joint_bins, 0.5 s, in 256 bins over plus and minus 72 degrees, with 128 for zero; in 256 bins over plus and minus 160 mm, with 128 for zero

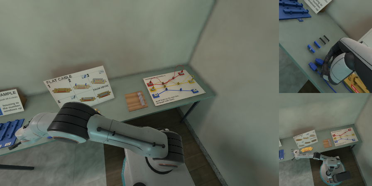R joints -67 52 77 -62 42 77, 436 660 809, 1 1 -100, 95 30 1, 0, tips 24 54 155, 27 74 157, 9 62 99, -14 58 88, -30 57 80. Torso joints 518. Base. Camera 13 136 1580, 59 -18 -78, -29 -96 0

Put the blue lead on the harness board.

139 97 156 166 104 116 1 128 128 128 128 128 128 128 128 128 128 128 128 128 128 128 128 128 128 128
